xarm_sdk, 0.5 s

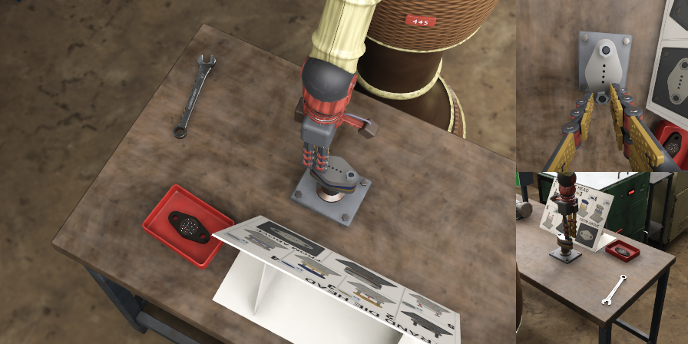R 538 -171 134, 0 0 -100, 97 -23 0, 25. Camera 1139 -167 1356, -41 -8 -91, -15 99 -2
arm.set_servo_cartesian([537.8, -170.5, 134.2, -179.9, 0.2, 76.5])
arm.set_gripper_position(158)

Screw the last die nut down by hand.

arm.set_servo_cartesian([537.9, -171.0, 134.4, -179.9, 0.1, 142.4])
